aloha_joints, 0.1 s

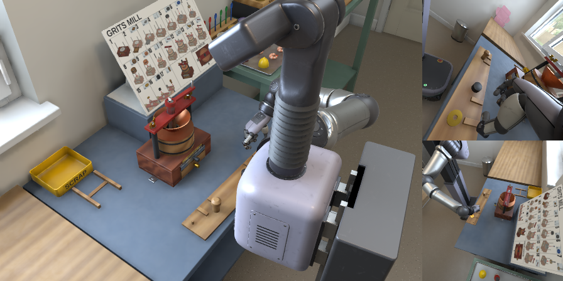R joints 120 121 46 91 -66 -75 -87, 245 -438 841, -9 8 -99, 56 83 2, 25, tips 13 14 90, 13 65 91, 5 36 63, -8 34 55. Torso joints 815. Base. Camera -55 506 1795, 32 -65 -69, -90 -44 -1
[2.101, 2.115, 0.794, 1.587, -1.158, -1.304, -1.520, 0.31, 0.013, 0.014, 0.090, 0.013, 0.065, 0.091, 0.005, 0.036, 0.063, -0.008, 0.034, 0.055, 0.815, 0.000, 0.000, 0.000]

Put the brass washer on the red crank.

[2.117, 2.106, 0.664, 1.480, -1.163, -1.327, -1.747, 0.31, 0.013, 0.013, 0.090, 0.014, 0.065, 0.091, 0.005, 0.036, 0.063, -0.008, 0.034, 0.055, 0.815, 0.000, 0.000, 0.000]
